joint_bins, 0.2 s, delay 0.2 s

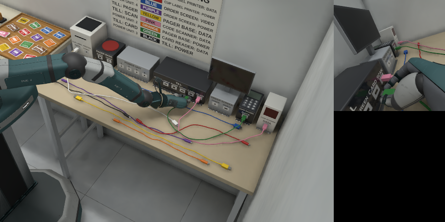R joints -46 81 57 -26 74, 608 620 892, 6 89 -44, 100 -8 -2, 4, tips 12 33 125, 16 60 126, 7 45 63. Torso joints 711. Base. Camera 1001 -459 2039, -28 61 -74, 88 47 6

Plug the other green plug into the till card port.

127 105 154 153 107 0 127 130 128 128 127 128 128 128 128 128 128 128 128
